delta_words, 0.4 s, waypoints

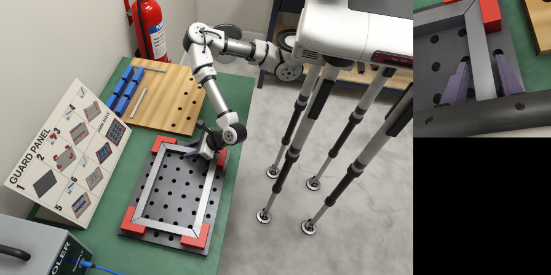R -62 957 619, -70 69 16, 23 0 97, 38. Base. Camera 999, 0 82 58, 100 0 0

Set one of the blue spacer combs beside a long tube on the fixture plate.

R right 2 up 14 away 1 ccw 1 close 1 B499500500
